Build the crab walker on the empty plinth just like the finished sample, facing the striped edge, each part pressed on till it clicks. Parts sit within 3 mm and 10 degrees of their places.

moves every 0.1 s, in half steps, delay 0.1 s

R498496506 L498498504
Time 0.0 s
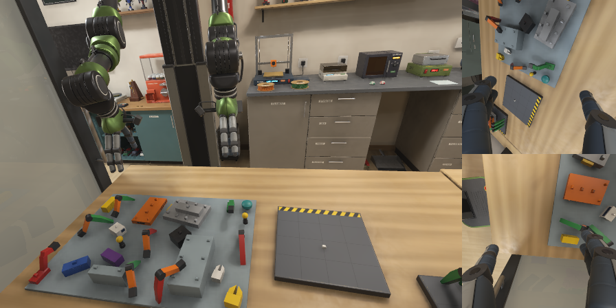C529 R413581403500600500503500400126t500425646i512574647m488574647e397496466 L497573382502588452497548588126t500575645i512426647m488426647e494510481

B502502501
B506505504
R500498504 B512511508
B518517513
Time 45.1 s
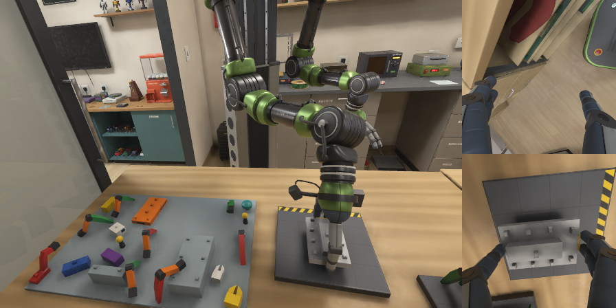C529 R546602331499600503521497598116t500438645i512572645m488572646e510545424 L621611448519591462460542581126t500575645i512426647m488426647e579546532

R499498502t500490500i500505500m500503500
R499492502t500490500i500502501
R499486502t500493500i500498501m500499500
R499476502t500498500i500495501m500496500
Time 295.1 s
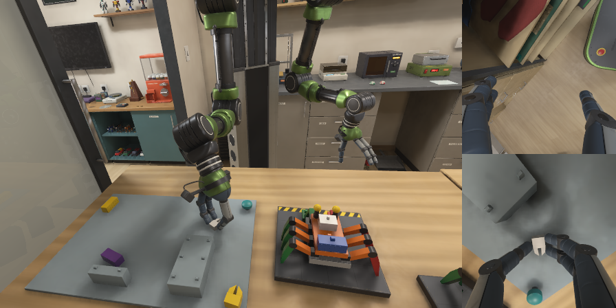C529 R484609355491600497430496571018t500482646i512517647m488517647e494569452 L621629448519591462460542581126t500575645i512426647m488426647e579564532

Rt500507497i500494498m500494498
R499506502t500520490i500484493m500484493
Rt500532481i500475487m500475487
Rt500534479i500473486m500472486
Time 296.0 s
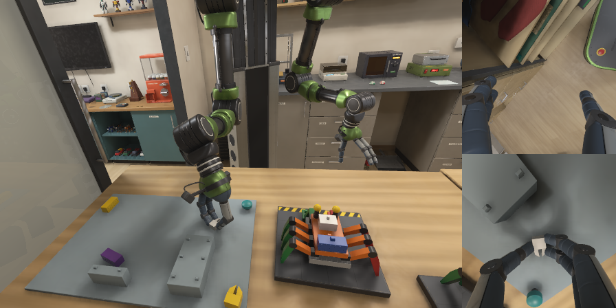C529 R484610355491600497430496571013t500485644i512515647m488515647e494569452 L621629448519591462460542581126t500575645i512426647m488426647e579564532

R499464502
R499468502
R501478503
hold
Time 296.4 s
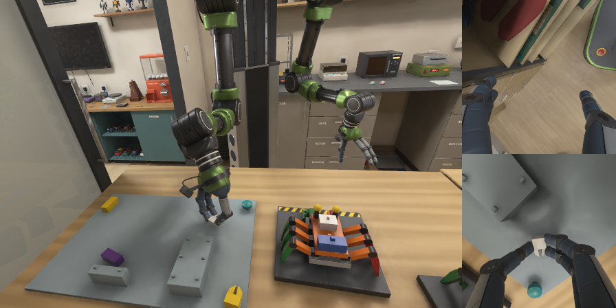C529 R484605355491600496430496571013t500485644i512515647m488515647e494569452 L621629448519591462460542581126t500575645i512426647m488426647e579564532

hold
hold
hold
R501476503
R508450501500498500500
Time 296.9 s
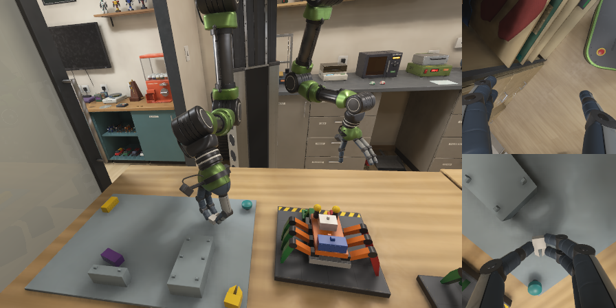C529 R484604355491600497430496571013t500485644i512515647m488515647e493569452 L621629448519591463460542581126t500575645i512426647m488426647e579564532

R537426505498490499500
R571418506500482500500i500471485
R606432511501472498500
R630452512501466498500
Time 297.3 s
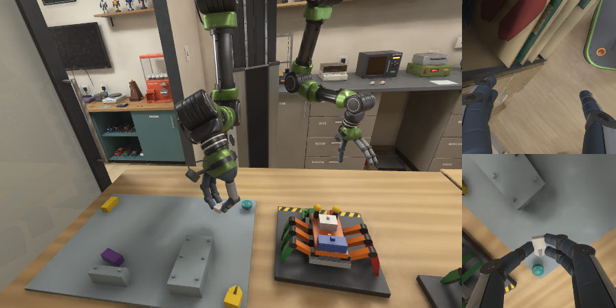C529 R491594355491600496426496567013t500485644i512515647m488515647e493569450 L621629448519591463460542581126t500575645i512426647m488426647e579564532

R642474515501462498500
R648488515500462500500
R651496514500460500500
R651500514501460498500
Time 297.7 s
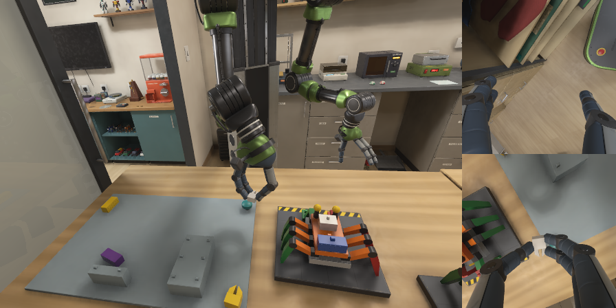C529 R513590357492600494414496551013t500485644i512515647m488515647e495569448 L621629448519591463460542581126t500575645i512426647m488426647e579564532

R651508514499460497500
R644520514499462497500
R616542513499470497500t500531482m500471485
R583556509501478498500
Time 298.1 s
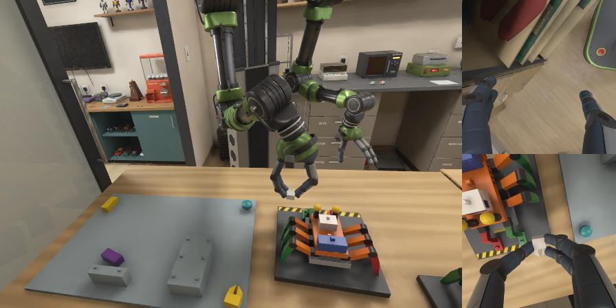C529 R536591359493599493405496532013t500485644i512515647m488515647e497568444 L621629448519591463460542581126t500575645i512426647m488426647e579564532

R545558506
R520548504
R506534502
R502520501
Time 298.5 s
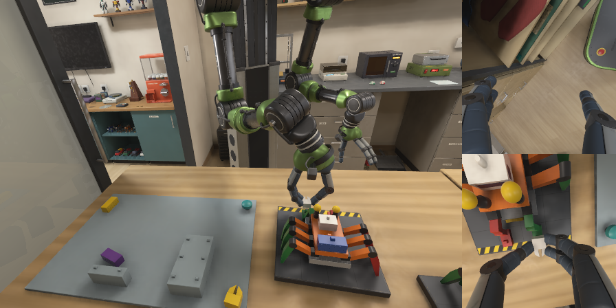C529 R544600359494600493403496525013t500485644i512515647m488515647e499568444 L621629448519591462460542581126t500575645i512426647m488426647e579564532

R502510501
hold
hold
R499498502498500499500
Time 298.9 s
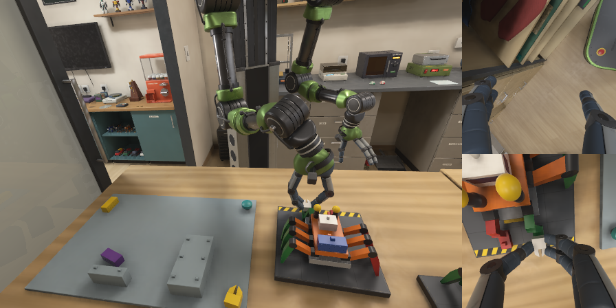C529 R544602359494600493403496525013t500485644i512515647m488515647e498568445 L621629448519591463459542581126t500575645i512426647m488426647e579564532

hold
hold
hold
R499502502499498502500
R497504501
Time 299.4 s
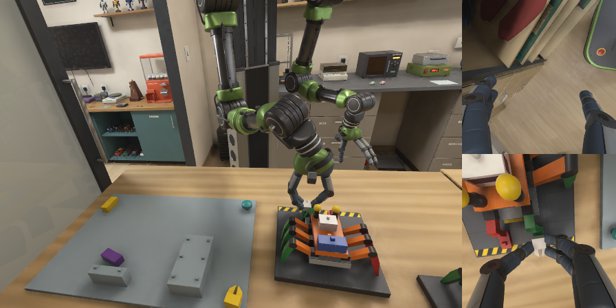C529 R544602359495600492403497525013t500485644i512515647m488515647e498568445 L621629448519591462460542581126t500575645i512426647m488426647e579564532

R497504503499498502500
R498506504499498502500
R498506504
R500508504
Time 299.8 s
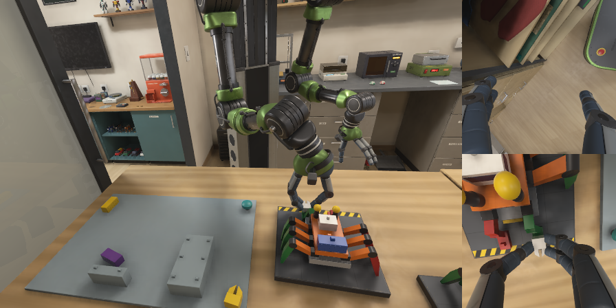C529 R544603359494599492403496524013t500485644i512515647m488515647e498568445 L621629448519591463460542581126t500575645i512426647m488426647e579564532

R498508504
R499508502
R499506502t500531483i500471484
hold
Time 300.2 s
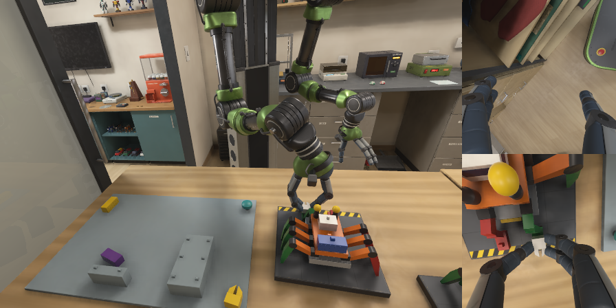C529 R544604359493599492403495524013t500485644i512515647m488515647e498568446 L621629448519591463460542581126t500575645i512426647m488426647e579564532

hold
hold
R499508502
R499518502
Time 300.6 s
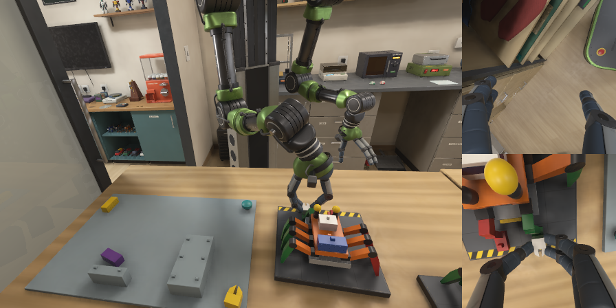C529 R544605359493599491403496524013t500485644i512515646m488515646e498568446 L621629448519591462460542581126t500575645i512426647m488426647e579564532

R497524501
R497528501
hold
Rt500533480i500473487m500473487
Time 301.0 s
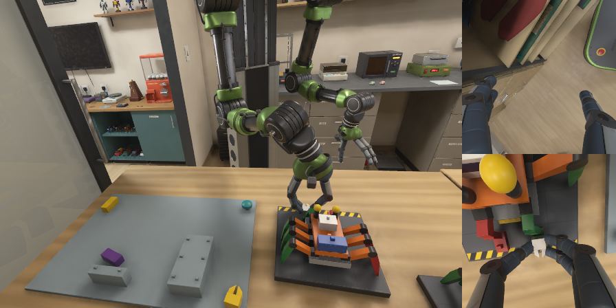C529 R544606359494599491403496524013t500485644i512515646m488515646e498568446 L621629449519591462460542581126t500575645i512426647m488426647e579564532

R497512501
R499500502
R497494501
R499490502
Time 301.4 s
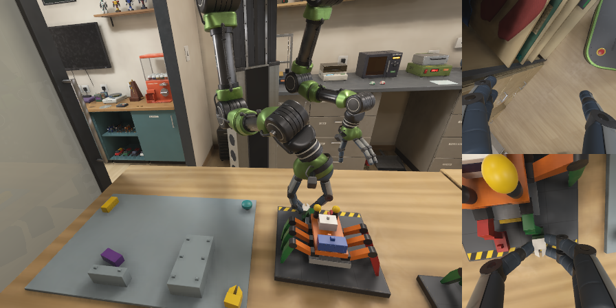C529 R544605359493599491403496524013t500486644i512515646m488515646e498568446 L621629448519591462459542581126t500575645i512426647m488426647e579564532

hold
R498492504
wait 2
R499496502t500525486i500478490m500478490
R499498502t500509496i500492497m500492497
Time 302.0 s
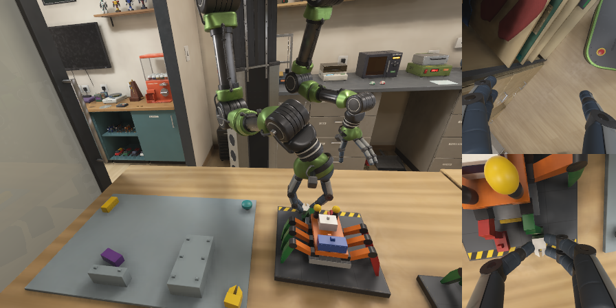C529 R544605359493599492403495524013t500485644i512515646m488515646e498568446 L621629448519591463459542581126t500575645i512426647m488426647e579564532

Rt500499500i500501500m500501500
Rt500498500i500502500m500502500
Rt500498500i500503500m500503500
R499498502t500498500i500503500m500503500
R499492502
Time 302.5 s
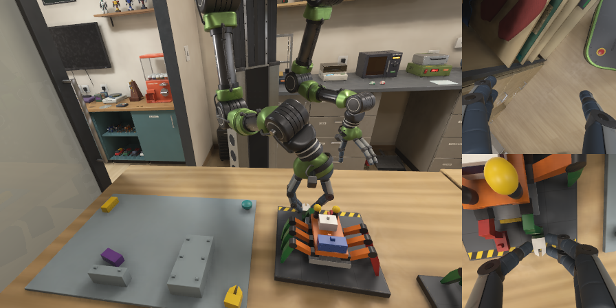C529 R544605359493599492403495524019t500482645i512518647m488518647e498568446 L621629448519591462460542581126t500575645i512426647m488426647e579564532

R499486502i500502500m500502500
R499476502t500498500
R495464502t500495501i500504500m500504500
R468446508503498499500t500493501i500505500m500505500
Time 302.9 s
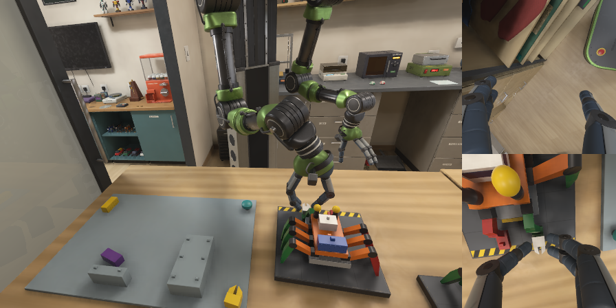C529 R544603359493599492403496524023t500480645i512520647m488520647e498568445 L621629448519591462460542581126t500575645i512426647m488426647e579564532

R436432516504498500500m500505500
R397442528507498499500
R370462536509498499500
R350484540512496498500
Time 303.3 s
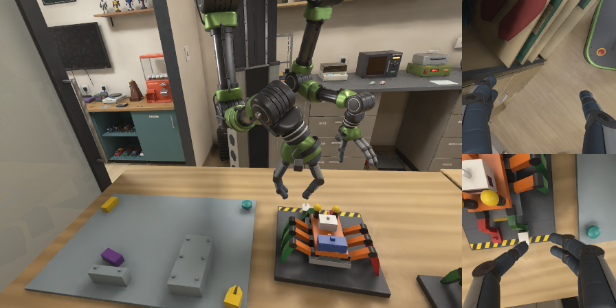C529 R534594362494600494403496523034t500474646i512525647m488525647e497568446 L621629448519591462460542581126t500575645i512426647m488426647e579564532

R347498541513496499500
R369514538
R398526530508498501500
R437534521506498501500
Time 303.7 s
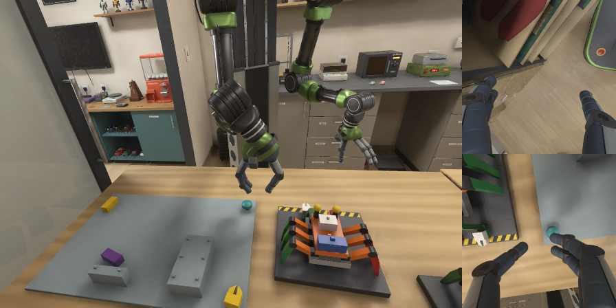C529 R512593368496600499402496521035t500474646i512525647m488526647e494569451 L621629448519591462460542581126t500575645i512426647m488426647e579564532

R467534512
R487528505
R495518502
hold
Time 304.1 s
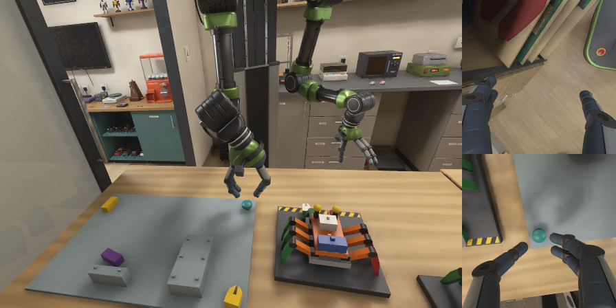C529 R506598370495600501402495520035t500474646i512525647m488526647e494569454 L621629448519591462460542581126t500575645i512426647m488426647e579564532

hold
hold
R501500503
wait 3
R501514503
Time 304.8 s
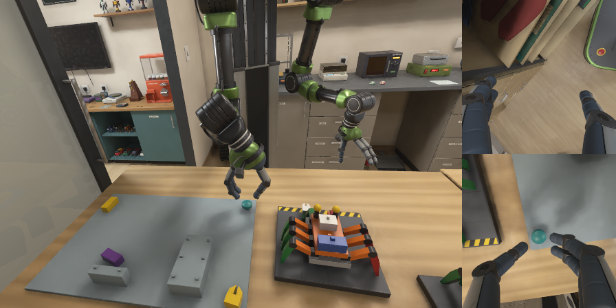C529 R506599370495600501402495520035t500474646i512525647m488526647e494569455 L621629448519591462460542581126t500575645i512426647m488426647e579564532

R501530503
R501542503497500501500
R502544501t500504500i500496500m500495500
R501538503t500505500i500495500
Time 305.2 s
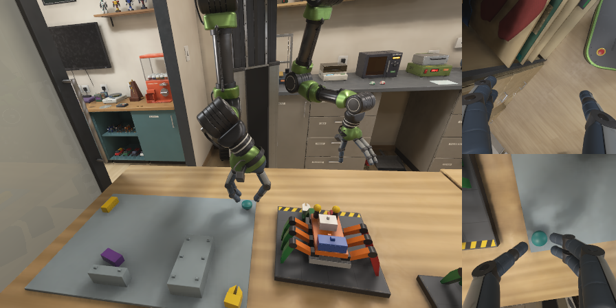C529 R506603370495600501402495520035t500474646i512525647m488526647e494569456 L621629448519591462460542581126t500575645i512426647m488426647e579564532

R499528502t500505500i500495500m500495500
R499518502t500505500i500495500m500494500
Rt500505500i500495500m500495500
Rt500501500i500499500m500498500
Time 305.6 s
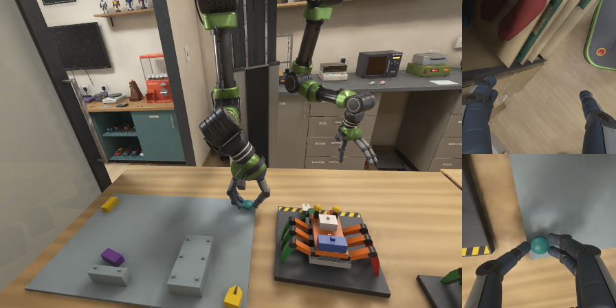C529 R506608370495600500402495520025t500479646i512520647m488520647e494569457 L621629448519591462460542581126t500575645i512426647m488426647e579564532

Rt500504499i500497499m500497499
Rt500507497i500494498m500494498
Rt500510496i500492497m500492497
hold
Rt500510497i500492498
R499496502i500492498
R499488502m500492498
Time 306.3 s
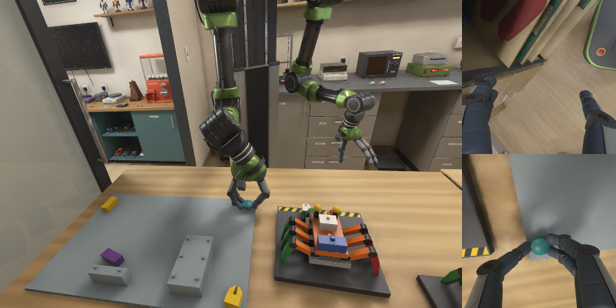C529 R506609370495600500402495520021t500481645i512519646m488519646e494569458 L621629448519591462460542581126t500575645i512426647m488426647e579564532

R499474502
R499464502
R499468502
hold
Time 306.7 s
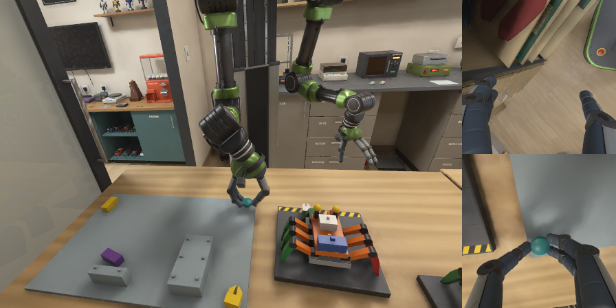C529 R506606370495600500402495520021t500481645i512519647m488519647e494569457 L621629448519591462460542581126t500575645i512426647m488426647e579564532

hold
hold
hold
R500474500
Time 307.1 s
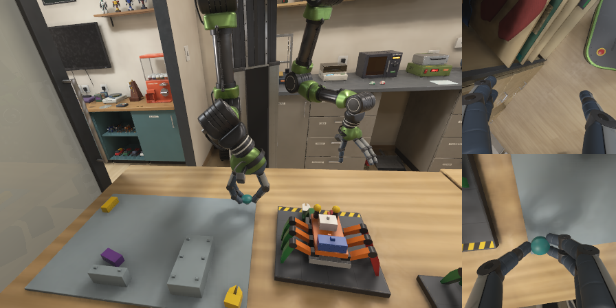C529 R506603370495600500402495520021t500481645i512519647m488519647e494569457 L621629448519591462460542581126t500575645i512426647m488426647e579564532

R503446499
R507406494494500499500
R519380486490498498500
R539374469490492498500
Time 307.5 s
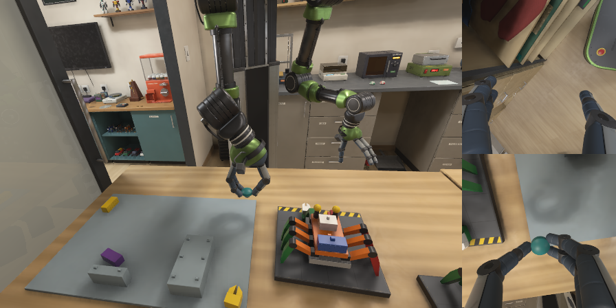C529 R507594369495600499402495520021t500481645i512519647m488519647e494569454 L621629448519591462460542581126t500575645i512426647m488426647e579564532

R563384449492488499500
R585416428496484498500
R603444411500482500500
R613472403504480500500
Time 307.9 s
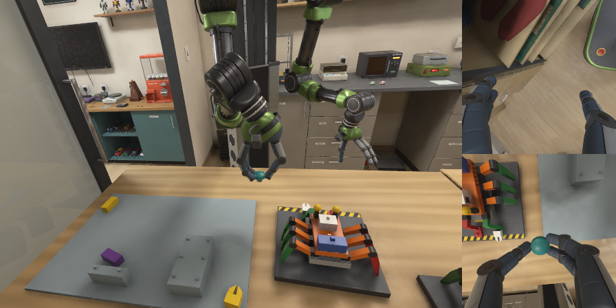C529 R517578360496600494401497514021t500481645i512519647m488519647e495568441 L621629448519591462460542581126t500575645i512426647m488426647e579564532

R619486401506478501500
R619494399510478502500
R616500402513478505500
R601512417511482505500
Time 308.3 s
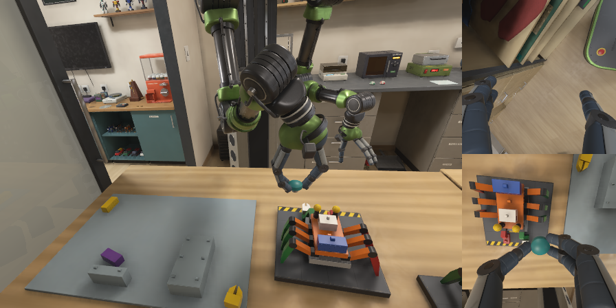C529 R535576344495600498400495502021t500481645i512519647m488519647e502562421 L621629448519591463460542581126t500575645i512426647m488426647e579564532

R579524436506486502500
R549532462
R523534482
R507526494
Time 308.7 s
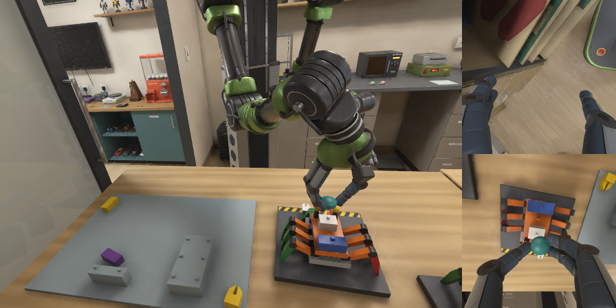C529 R547579334493600502400493495021t500481645i512519647m488519647e509555409 L621629448519591463460542581126t500575645i512426647m488426647e579564532

R500518500
hold
hold
hold
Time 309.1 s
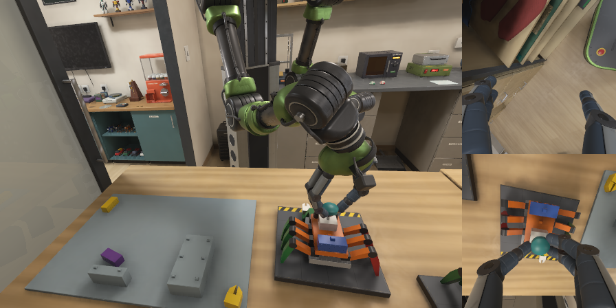C529 R547582334493600502400493495021t500481645i512519647m488519647e509556409 L621629448519591462460542581126t500575645i512426647m488426647e579564532

hold
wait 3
R499502502
R499506502
R501508503
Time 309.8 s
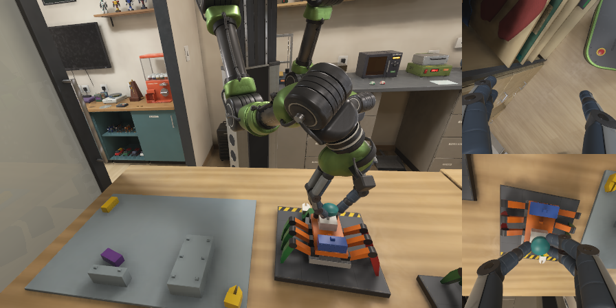C529 R547583334493600501400493495021t500481645i512519647m488519647e509556409 L621629448519591462460542581126t500575645i512426647m488426647e579564532

R500508504
R499508506
R499508506
R498508504
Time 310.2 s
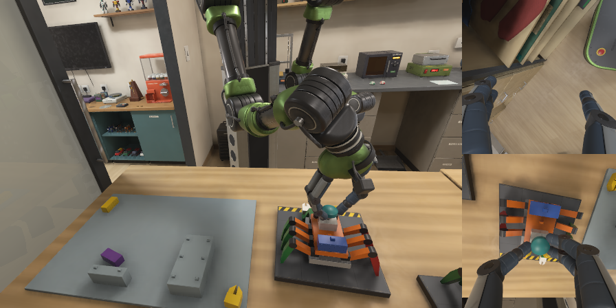C529 R547584334493600502400493495021t500481645i512519647m488519647e509556410 L621629448519591462460542581126t500575645i512426647m488426647e579564532

R499508502
hold
hold
hold
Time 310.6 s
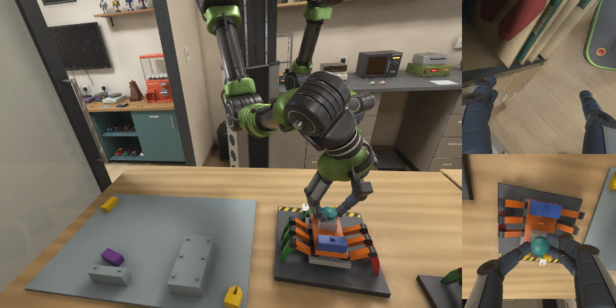C529 R547586334493600502400493495021t500481645i512519647m488519647e508556410 L621629448519591463460542581126t500575645i512426647m488426647e579564532

hold
R499502502t500517493i500485494m500485494
R499506502t500528485i500476489m500476489
R499512502t500533481i500472487m500472486
R499516502m500472487
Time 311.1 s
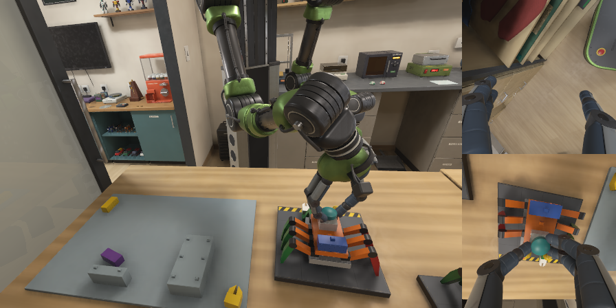C529 R547586334493600501400493495019t500482644i512519646m488518646e508556410 L621629448519591462460542581126t500575645i512426647m488426647e579564532

R499522502i500472487
R497528503502500501500t500531483
R497528503
R497524503t500532482i500472488
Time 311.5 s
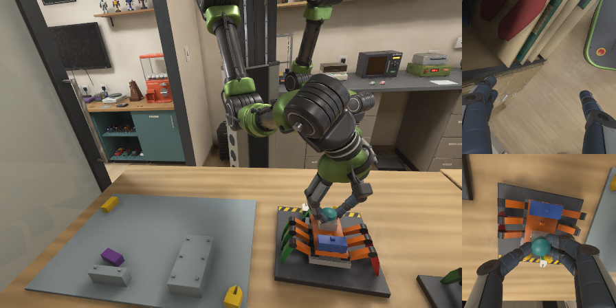C529 R547586334493600501400493495019t500483644i512519646m488519646e508556410 L621629449519591462460542581126t500575645i512426647m488426647e579564532

R497514501
R497502501
R497494501
R499492502
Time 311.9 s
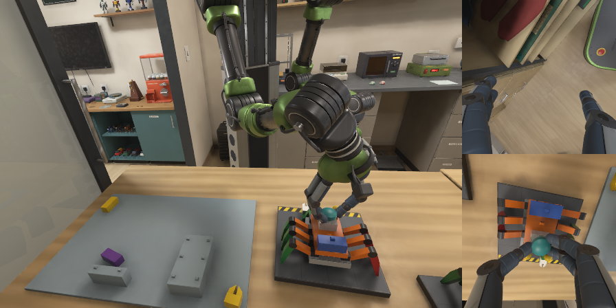C529 R547586334493600501400493495019t500483644i512519646m488519646e509556410 L621629448519591462460542581126t500575645i512426647m488426647e579564532

R498492504
R498492504
hold
hold
R499496502t500517493i500485495m500485495
